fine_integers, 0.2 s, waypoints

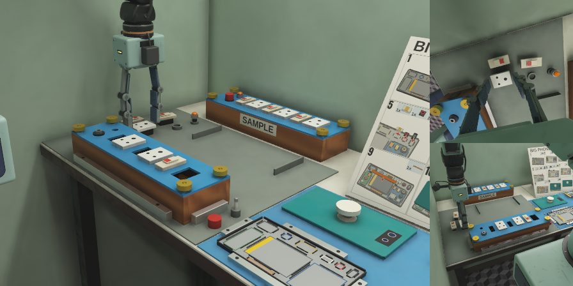R 495 218 847, 0 1 -100, 100 0 0, 62. Base. Camera -69 -619 1200, 64 67 -38, 73 -68 2
49518,21798,84708,-22202,-22184,-93,6159,0,0,0

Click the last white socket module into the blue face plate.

49518,21798,84209,-22202,-22195,-114,6161,-2,8,2
